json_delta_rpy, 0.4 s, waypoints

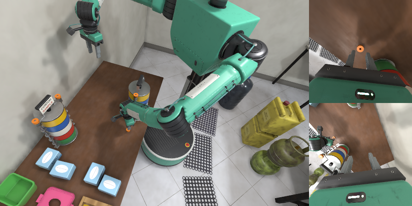R 537 -285 1215, 1 1 -100, 35 -94 0, 50. L 482 -4 827, -1 1 -100, -20 -98 -1, 33. Base. Camera 730 461 1747, -43 -46 -78, -83 55 13

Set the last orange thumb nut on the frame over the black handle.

{"right": {"position": {"x": 0.5, "y": 0.5, "z": 0.6}}, "left": {"position": {"x": -0.3, "y": 0.8, "z": -5.8}, "rotation": {"roll": -0.1, "pitch": -0.2, "yaw": 0.0}}, "base": {"forward": -0.6, "left": 0.4, "turn_left": 0.0}}
